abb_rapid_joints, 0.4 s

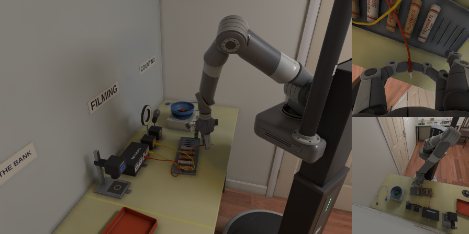R joints -66 51 -39 127 59 35 -8, 405 191 51, -2 -4 -100, 88 -48 0, 6, tips 0 -17 157, 30 94 177, 0 12 160, -30 96 176. Torso joints 854. Base. Camera -378 960 834, 70 -52 -49, -60 -80 -1
MoveAbsJ [-65.7,50.8,-38.8,126.7,59.1,35.4,-7.8], vmax, fine, tool0;
g_MoveTo 5.5;
Set_thumb [0.0,-16.5,157.0];
Set_index [30.3,94.1,176.6];
Set_middle [0.0,12.3,160.1];
Set_ring [-30.3,95.7,175.6];
Set_torso [854.1];
Set_base [0.0,0.0,0.0];

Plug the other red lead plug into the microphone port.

MoveAbsJ [-55.4,49.7,-34.9,120.1,45.5,38.3,-30.4], vmax, fine, tool0;
g_MoveTo 0.0;
Set_thumb [0.0,-6.7,151.9];
Set_index [30.3,94.0,176.7];
Set_middle [0.0,-2.7,151.1];
Set_ring [-30.3,94.0,175.9];
Set_base [0.2,0.0,0.0];
